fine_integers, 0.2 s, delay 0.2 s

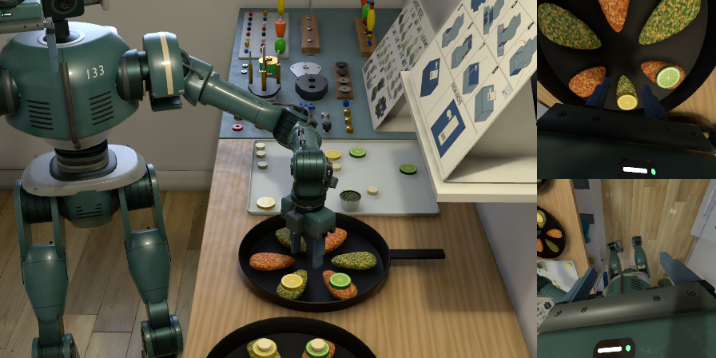R 346 -67 475, 0 0 -100, 0 -100 0, 110. L 473 433 64, 1 0 -100, 89 46 0, 54. Base. Camera 1650 70 1014, -82 20 -53, 24 97 -1
34617,-6680,47500,-31415,-2,6,11000,47258,43254,6369,16341,26744,-8,5388,0,0,0

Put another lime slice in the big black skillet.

34599,-6685,47498,-31423,-1,-3,11000,40274,50963,6672,16889,26401,21,5688,5,12,-4
